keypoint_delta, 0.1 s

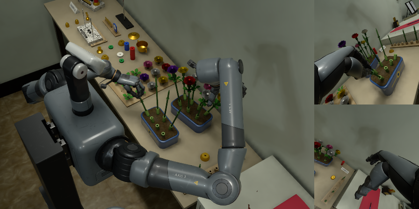R 242 967 877, 0 100 0, 83 0 56, 96, tips 17 -13 122, 29 106 124, 6 107 125, -18 107 121. L -80 1381 1252, 41 89 -20, -90 43 4, 0, tips 17 -40 123, 24 -50 124, 6 -55 124, -14 -43 56. Base. Camera 2333, 1 76 65, 100 -1 0

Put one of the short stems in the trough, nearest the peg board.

L501503499t500495498i500501500m500506497r500500500
